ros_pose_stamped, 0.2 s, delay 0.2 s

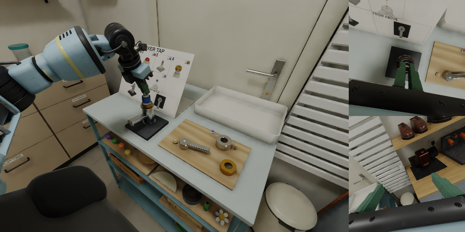R 380 -453 470, 93 -11 -35, -17 -98 -14, 110. L 554 468 172, 34 1 -94, 1 -100 0, 8. Base. Head 37 38. Camera 197 52 463, 63 48 -61, 61 -80 0
right_pose: {position: {x: 0.3795, y: -0.4528, z: 0.4697}, orientation: {x: -0.816, y: 0.108, z: -0.568, w: 0.008}}
right_gripper: {position: 0.1100}
left_pose: {position: {x: 0.5535, y: 0.4678, z: 0.1722}, orientation: {x: -0.985, y: -0.005, z: -0.172, w: 0.003}}
left_gripper: {position: 0.0079}
base: {forward: 0.0000, left: 0.0000, turn_left: 0.000}
head: {pan: 0.650, tilt: 0.662}

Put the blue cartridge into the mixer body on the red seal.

left_pose: {position: {x: 0.5538, y: 0.4678, z: 0.1619}, orientation: {x: -0.985, y: -0.005, z: -0.171, w: 0.003}}
left_gripper: {position: 0.0003}
base: {forward: 0.0000, left: 0.0002, turn_left: 0.000}
